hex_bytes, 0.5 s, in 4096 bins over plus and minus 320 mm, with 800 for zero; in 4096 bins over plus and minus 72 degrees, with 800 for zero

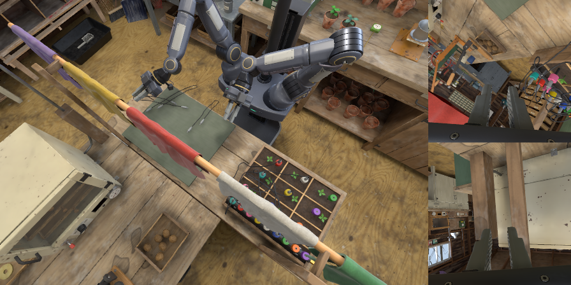R -403 763 549, -82 35 -45, 48 0 -88, 20. L 22 740 409, -42 48 -77, 84 52 -13, 20. Base. Camera 1018, -5 92 38, 100 5 0

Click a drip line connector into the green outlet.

7FF7FA802800800800D20B9D6DC7E589091FB1AD24800800800
